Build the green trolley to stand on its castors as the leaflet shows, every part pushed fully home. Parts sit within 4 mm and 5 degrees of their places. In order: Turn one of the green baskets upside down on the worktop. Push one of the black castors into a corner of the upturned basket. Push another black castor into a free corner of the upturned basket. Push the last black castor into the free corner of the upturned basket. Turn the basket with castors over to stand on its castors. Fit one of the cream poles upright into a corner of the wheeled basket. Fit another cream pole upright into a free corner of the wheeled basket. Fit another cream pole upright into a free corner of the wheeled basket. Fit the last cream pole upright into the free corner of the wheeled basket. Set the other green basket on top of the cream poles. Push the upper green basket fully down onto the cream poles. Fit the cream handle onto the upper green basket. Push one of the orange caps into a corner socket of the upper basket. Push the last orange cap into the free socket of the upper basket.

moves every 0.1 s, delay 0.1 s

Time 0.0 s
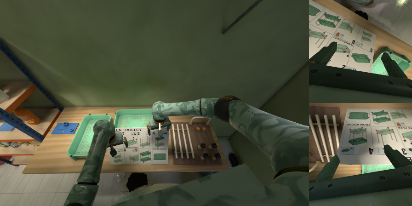C548 R507669339501600500403501475110e565580313 L445668314500600501403500476110e442614241 E485548

hold
L500499501
L499495506502500500500
L497488514504499500500e490498507
R500499499 L495481522506498499500e481495512
L493473530508498498500e475492517
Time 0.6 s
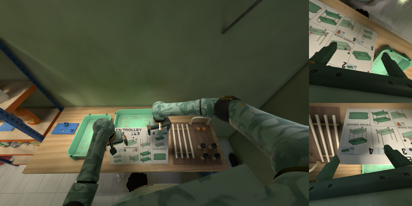C548 R507669340501600500403501476110e565580313 L445666317500600504403501475110e440614243 E485548

L492465536509498498500e470489521
L491458538510498498500e464484525
L490452537510497497500e459478526
L488447534509496496500e454472527
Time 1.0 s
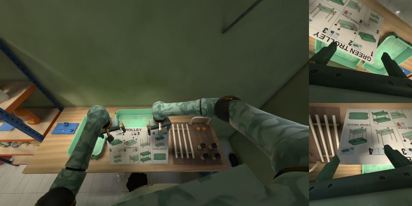C548 R507669339501600500403501476110e565580313 L442652332502599517404507473110e428609252 E485548

L485445529508496496500e451465526
L481443522505494496500e448457524
L478443513502492495500e447450519
L473444503499489495500e447444513
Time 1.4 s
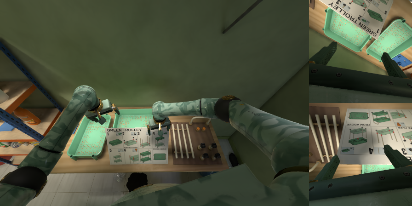C548 R507669339501600500403501476110e565580313 L435626345505596528407515466110e402589265 E485548

L468445494496486494500e449439505
L463448485494482493500e452437496
L461450476492478491500e455437486
L460452469490475490500e460438478
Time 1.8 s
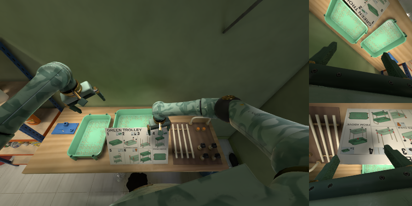C548 R507669339501600500403501476110e565580313 L420603342507597524419520445110e382563264 E485548

L462453463489472488500e465443469
L466455459488470486500e471450464
L471458458488469484500e476458460
Re499499500 L477461458489470482500e481465457
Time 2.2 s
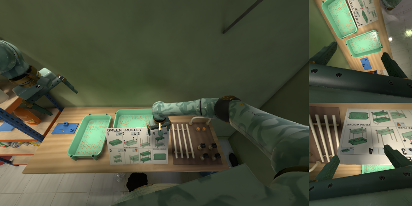C548 R507669339501600500403501476110e565580313 L405584326517597514454521414110e368541249 E485548

L484465460490471481500e485474455
L489468462490473480500e489482457
L494470467491476480500e493487463
L498474472492480481500e495492466
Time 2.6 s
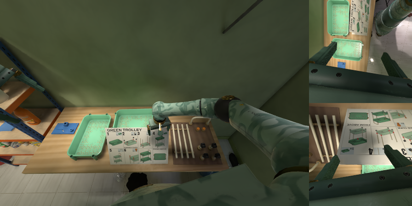C548 R507669339501600500403501476110e565580313 L398570310538592513498514401110e363532231 E485548

L500478477494483483500e497496472
L501482482495487485500e498498477
L501487486496491488500
L501491491497494492500
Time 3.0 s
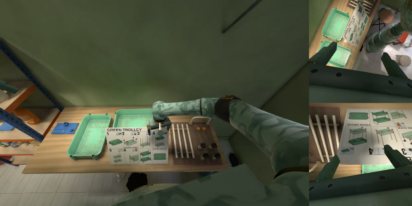C548 R507669339501600500403501476110e565580313 L397561301554583516522505403110e362531222 E485548

L501495496498497496500
hold
hold
hold
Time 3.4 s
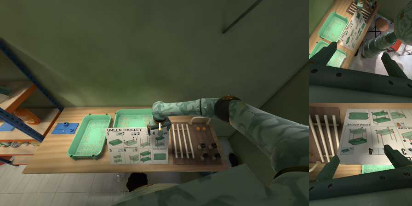C548 R507669339501600500403501476110e565580313 L398559299559579517528500404110e362532219 E485548

hold
R504485500500503501460
R507469500499506502460
R511454501498509502460
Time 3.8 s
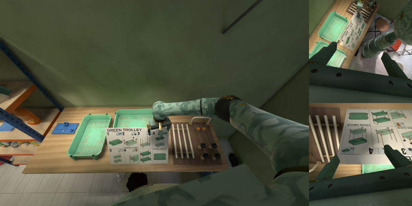C548 R509665339500600500402500479094e570577314 L398559299559579517528500404110e362532219 E485548

R514446501497511502475
R515440501497512503500
R514438501497512503500
R514438501497513503500
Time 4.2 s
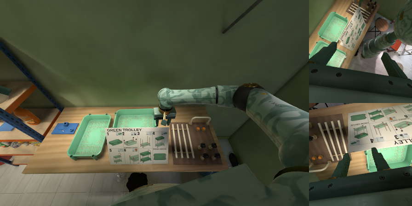C548 R514642340495600497400495495053e582564316 L398559299559579517528500404110e362532219 E485548

R515438501496513503500
R515437501496512503500
R515437501496512503500
R515438501497513503500
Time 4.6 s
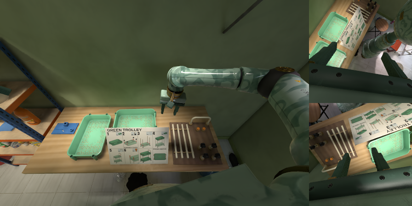C548 R519619340490599495401490511053e591553316 L398559299559579517528500404110e362532219 E485548

R515438501497513503500
R516438501496514503500
R518438501495515503500
R523441502493519504500
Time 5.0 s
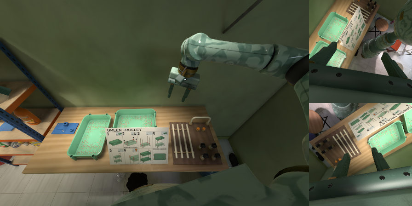C548 R525592341484598494406486531053e599539312 L398559299559579517528500404110e362532219 E485548

R528445502491523505500
R532453502490527505500
R535462503488529505500
R535473504487529506500
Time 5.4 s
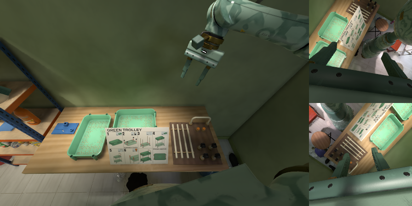C548 R538567342472596490426486566053e610528302 L398559299559579517528500404110e362532219 E485548

R534481504488528506500
R531489503489525505500
R527494502490521504500
R520497502492517503500
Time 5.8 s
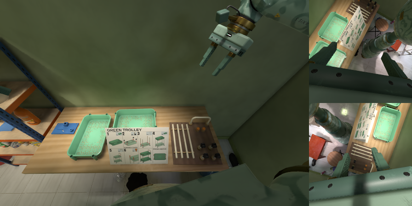C548 R551561343461591487455493589053e616528296 L398559299559579517528500404110e362532219 E485548

R514499502494512502500
R508500501497506501500
R503500500499502500500
hold
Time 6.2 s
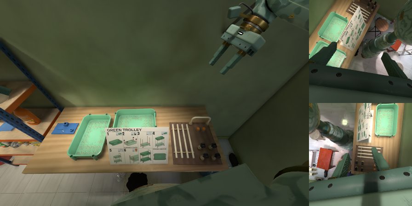C548 R557560344455588487472500596053e619530292 L398559299559579517528500404110e362532219 E485548

hold
B501501499
B504503497
B507506495
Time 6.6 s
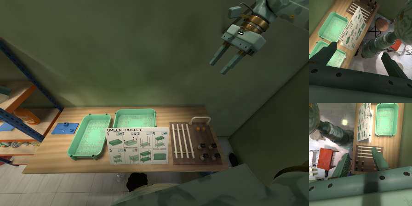C548 R557560344455588487472500596053e619530292 L398559299559579517528500404110e362532219 E485548

B511509492
B515511488
B519514486
B522517484
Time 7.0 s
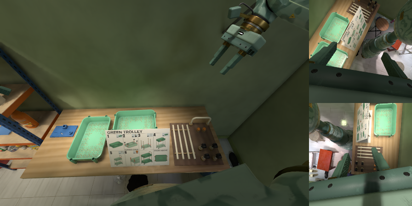C548 R557560344455588487472500596053e619530293 L398559299559579517528500404110e362532219 E485548

B524519482
B526520480
B528521478
B529522478
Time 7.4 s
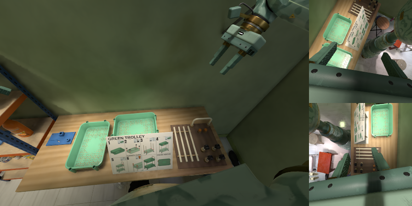C548 R557560344455588487472500596053e619530292 L398559299559579517528500404110e362532219 E485548

B530523477
B531523477
B530523478
B528522479
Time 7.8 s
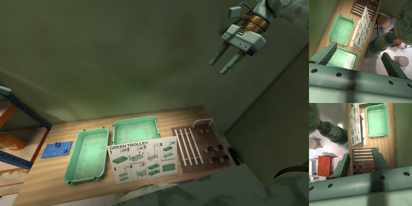C548 R557560344455588487472500596053e619530292 L398559299559579517528500404110e362532219 E485548

B527520480
B525519481
B522517483
B518514486
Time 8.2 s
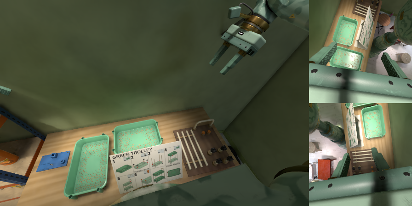C548 R557560344455588487472500596053e619530292 L398559299559579517528500404110e361532220 E485548

B515512489
R501499498 B512509491
B508506494
B504503497
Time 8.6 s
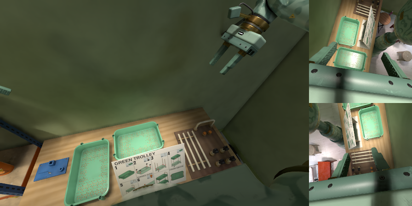C548 R557560344455588487472500596053e620530292 L398559299559579517528500404110e362532219 E485548

hold
hold
hold
hold
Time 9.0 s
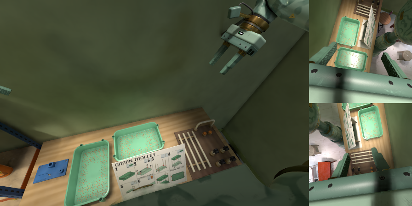C548 R557560344455588487472500596053e619530292 L398559299559579517528500404110e362532219 E485548

hold
hold
R500503500e500505500 L500503500e500505501
R501508499e500511501 L501508499e500513501
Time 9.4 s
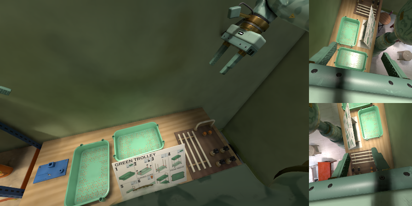C548 R557560344455588487472500596053e620530292 L398559299559579517528500404110e362532219 E485548

R501514499e500518501 L501514499e500519501
R500518500e500522501 L500518500e500523501
R499523500e500526501 L499523500e500527501
R499526500e500527501 L500527500e499529501
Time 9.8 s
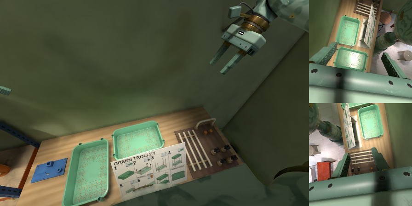C548 R557560344455588487472500596053e619530292 L398559299559579517528500404110e362533219 E485548

R500529500e501527500 L500529499e499528500
R501523499e501523500 L500523499e500523500
R501520499e500521500 L500520500e500521500
R500520500e500522501 L501520500e500523501
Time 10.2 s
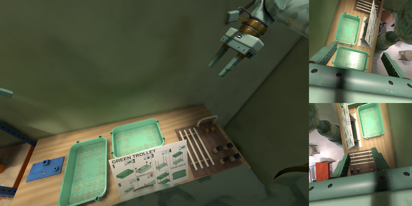C548 R557562344455588487472500596053e620533292 L398561299559579517528500404110e362536219 E485548

R500520500e500523501 L501520500e500523501
R500520500e500522501 L500520500e500522501
R500521500e500522501 L500521499e500523501
R500522499e500523501 L500522499e500524500
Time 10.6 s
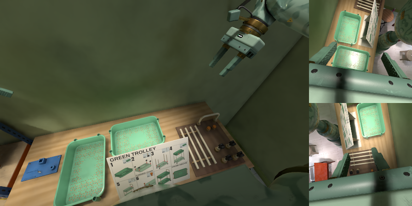C548 R557562343455588487472500596053e620534292 L398561298559579517528500404110e362538219 E485548

R500522499e500524501 L500522499e500524501
R500522500e500524501 L500521500e500525501
R500522500e500524501 L500522500e500525501
R500522500e500525501 L500522500e499525501
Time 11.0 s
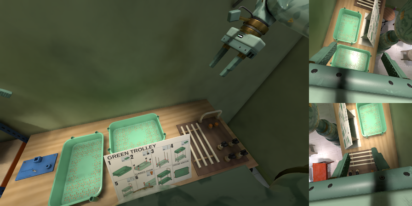C548 R557562343455588487472500596053e620535292 L398561298559579517528500404110e362538219 E485548

R501523499e500525501 L500523500e499525501
R501523499e500525501 L500523500e499525501
R500523500e500525501 L500523499e499526501
R500521500e500524502 L500521499e499525501
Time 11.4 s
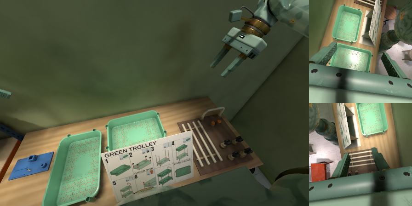C548 R558561342455588487472500596053e620534291 L398561297559579517528500404110e362538218 E485548

R500517499e500523502 L500517499e499524502
R500511499e500518502 L500511499e499519503
R500506499e499510502 L501506499e501510502
Le501504501
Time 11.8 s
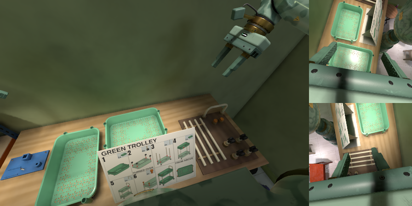C548 R558560340455589487472500596053e621534290 L399559295559579517528500404110e362538217 E485548

hold
hold
R500500500 L500500500
hold
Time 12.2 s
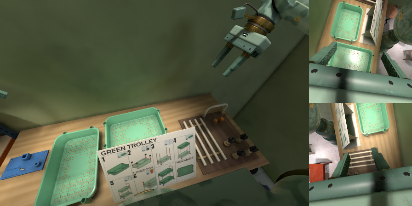C548 R558560340455588487472500596053e621535291 L399559295559579517528500404110e362539217 E485548

R500501500 L500501500
R500505500e500506501 L500505500e500505501
R500510500e500512501 L500510500e500511501
R500515500e500517501 L500515500e499517501
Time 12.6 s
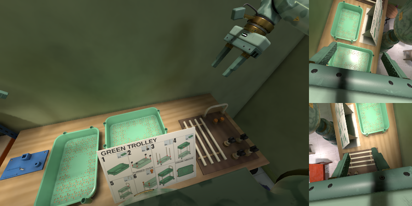C548 R558560340455588487472500596053e621535291 L399559295559579517528500404110e362539217 E485548

R500519500e500521501 L500519500e499522501
R500524500e501526502 L500524500e499526501
R500528500e501527501 L500528500e499526500
R500530500e501527501 L500529500e499525500
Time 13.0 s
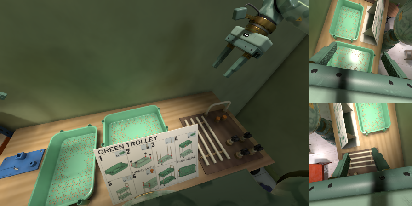C548 R558560339455588487472500596053e621535290 L399559294559579517528500404110e362540216 E485548

R500526500e501526501 L500526500e499524501
R500524500e501525502 L500524500e499524501
R500523500499500500500e501524502 L500523500499500500500e499523501
R500522500e501523502 L500522500e499523501
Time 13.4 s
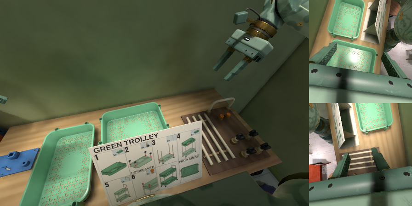C548 R559562336455588487472500596053e623538288 L400561291559579517528500404110e362542214 E485548

R500521500e501523501 L500521500e499523500
R500520499e501523501 L500521499e499522500
R500520499e501522501 L500520499e499520500
R500520500e501521501 L500519500e499519500
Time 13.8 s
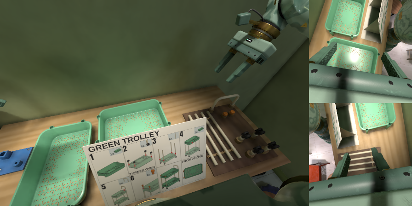C548 R560562334455588486472501596053e624538286 L400561289559579516528499404110e362542211 E485548

R501519500e501520501 L500518500e499519500
R500519500e501520501 L500519500e499519500
R500517499e501520502 L500518499e499518500
R500518499e501521502 L500519499e499519500
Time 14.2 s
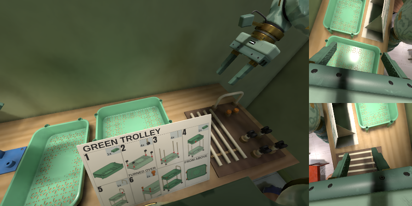C548 R560562331455588486472501596053e625539284 L401561286559579516528499404110e362541208 E485548

R500521500e501523501 L501520500e499521500
R500521500e501523501 L500522501e499522501
R500520499e501523501 L499524502499500500500e499523503
R501517499e501523502 L499523503e498523506
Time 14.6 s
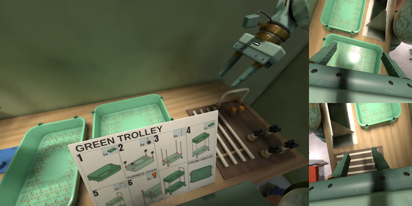C548 R561561328455588486472501596053e626538281 L402561283559579516528499404110e363540205 E485548

R501514499e501521502 L499519504498500499500e498521507
R500508499e500514501 L500512503e498514505
R500503499501500500500e500506500
hold
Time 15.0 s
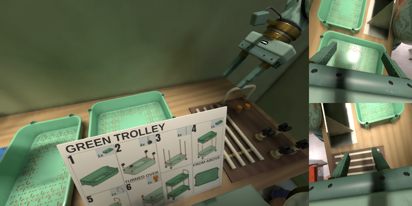C548 R562559324455588487472501596053e627538278 L402561281560579514528497404110e363540204 E485548

hold
hold
R500500500
E502499
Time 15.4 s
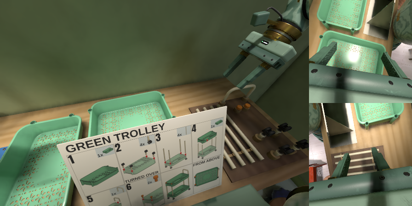C548 R562559324455589487472500596053e627538278 L402561281560579514528497404110e363540204 E485548

L500500499 E517489
E540473
E557461
E555462
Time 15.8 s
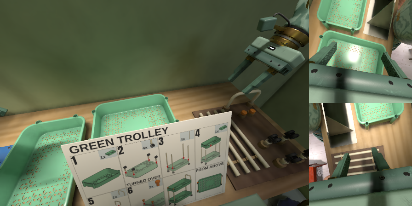C544 R571560317454589491481500598053e631540265 L407562289561579509519497402110e361541216 E491544

E537475
hold
hold
hold
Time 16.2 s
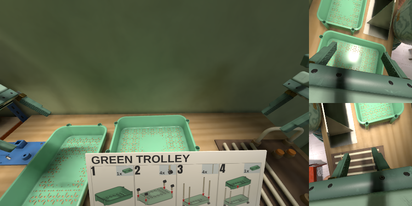C538 R584563304453589499497500600053e635542243 L418565302562579499503497400110e361544237 E500538

hold
hold
hold
R491512504500500505500 L510508504501500503460
R481524509500500510500 L522518508501500506460
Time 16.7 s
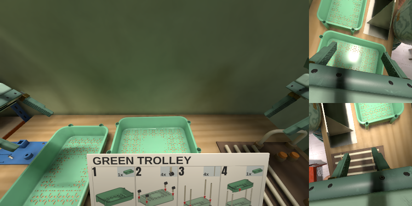C538 R584563304453588499498500600053e636542243 L419565303561579499503497400108e361544238 E500538

R474534513499500513500 L532526512501501507460
R470539515499500515500 L536529515501501508500
R469541515500500516500 L537533515501500509500
R470542513501501515500 L535535513502500508500
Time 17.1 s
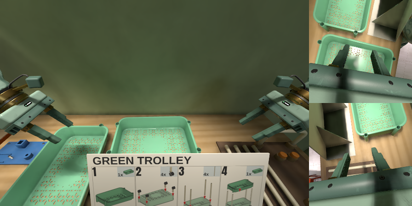C538 R572578309437577497497501600053e635546244 L433577308552586499502498400053e364550249 E500538

R472545511501501513500 L531540510502500506500
R474547508500501510500 L525544508501500505500
R478549505500501506500 L518548505
R481549502 L513549502
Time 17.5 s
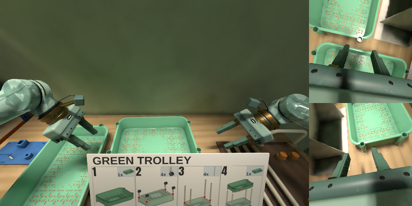C538 R561598314424565498498501600053e633555249 L445594312544590500501499400053e370559261 E500538

R484543500501500501500 L508544499
R488534499 L505536499501500501500
R494520499 L502520500
R499507500500501500500 L501506500
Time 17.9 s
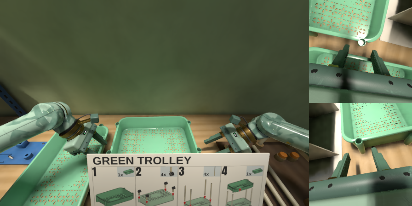C538 R555615314423564498497500600053e630563253 L449612312543590500501500400053e373568261 E500538

hold
L500500499
R498500499500500500492 L501501499500500500492
R491506499 L504509499
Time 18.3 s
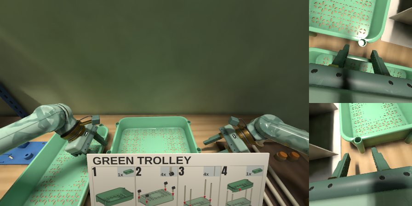C538 R554615314423564498498500600052e629564253 L449613312543590501501500400052e373569261 E500538

R485513499 L509517499
R483515499e495507508 L510519500
R484513499 L509517500
R486511499 L507515499
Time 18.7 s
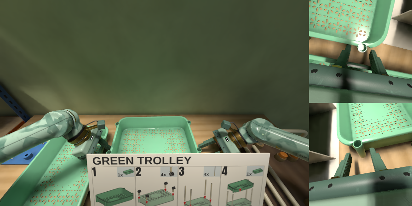C538 R548621314423564498498500600045e627567256 L453620312543590501501500400045e376573262 E500538

R488509499 L506513499
R493506499 L504508499
R498502500
hold
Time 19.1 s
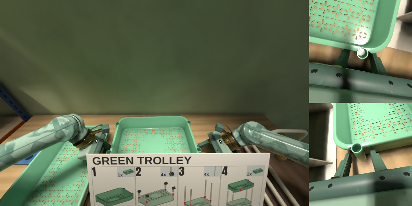C538 R545624314423564498498500600045e626569257 L454623312543590501501500400045e377575262 E500538

R499499499
R499499499500500500460 L501499500500500499460
R499499499500500500460 L501499500500500499460
R499499499500499500462 L501499499500500500462
hold
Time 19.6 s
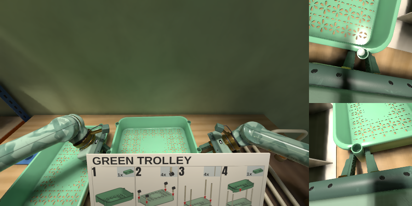C538 R545624314423564499499500600021e626569257 L454623312543590501502500400021e377575262 E500538

hold
hold
R499486500504500500500 L501486500504500499500
R499474500509500500500 L501473501508500498500
